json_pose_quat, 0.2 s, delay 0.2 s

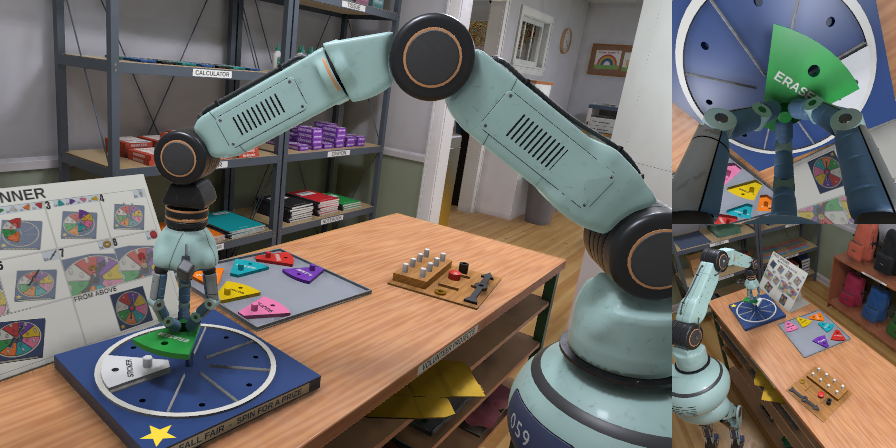R 574 -203 112, 0 0 -100, 87 -49 0, 9, tips 0 -12 146, 11 7 146, -10 6 146. Base. Camera 570 582 502, -26 -93 -27, -97 24 10
{"arm": {"position": [0.574, -0.203, 0.112], "rotation": [0.000, 0.864, 0.504, 0.001], "gripper": 0.009, "thumb": [0.000, -0.012, 0.146], "index": [0.011, 0.007, 0.146], "middle": [-0.010, 0.006, 0.146]}, "base": [0.000, 0.000, 0.000]}

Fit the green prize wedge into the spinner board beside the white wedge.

{"arm": {"position": [0.598, -0.170, 0.070], "rotation": [0.001, 0.875, 0.484, 0.002], "gripper": 0.000, "thumb": [0.000, -0.002, 0.141], "index": [-0.002, -0.001, 0.138], "middle": [0.004, -0.002, 0.138]}}
